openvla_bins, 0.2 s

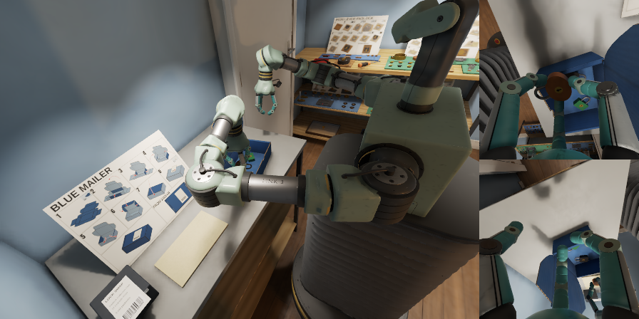R 111 -229 1027, -1 83 55, 12 55 -83, 55, tips 0 -70 147, 28 12 145, 1 5 142. L 2 18 838, 13 75 64, -97 -2 23, 40, tips 0 24 146, 25 -14 146, -26 -15 146. Base. Camera 677, -13 -75 -65

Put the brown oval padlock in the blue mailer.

128 128 128 128 128 128 98 128 128 128 128 128 128 128 128 128 143 107 153 128 124 125 44 128 128 128 128 128 128 128 128 128 128 128 128
